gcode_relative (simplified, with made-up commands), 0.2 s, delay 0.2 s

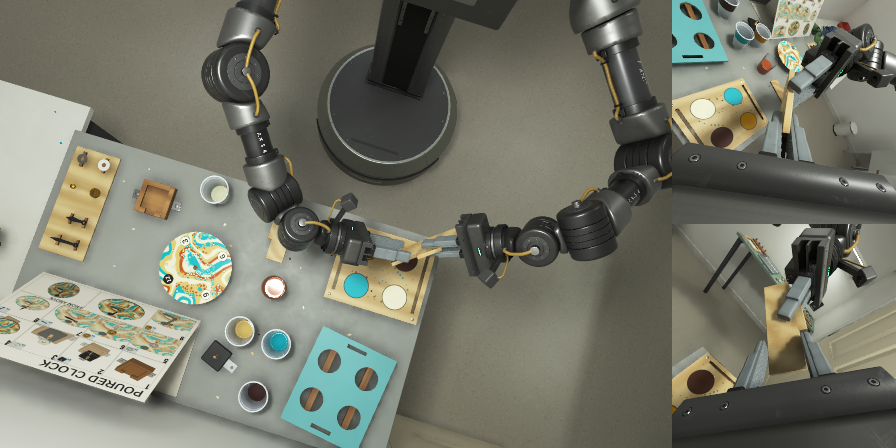R 636 121 308, -14 97 -21, 43 25 87, 43. L 614 172 318, 26 -78 -57, -65 -58 49, 8. Base. Camera 761 16 1344, -13 -3 -99, -32 95 1

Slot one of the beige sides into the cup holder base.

T1 G91 G1 X-0.1 Y0.4 Z0.1 A0.0 B0.0 C0.0 S64.0
T2 G91 G1 X0.0 Y0.0 Z0.0 A0.0 B0.0 C0.0 S0.0
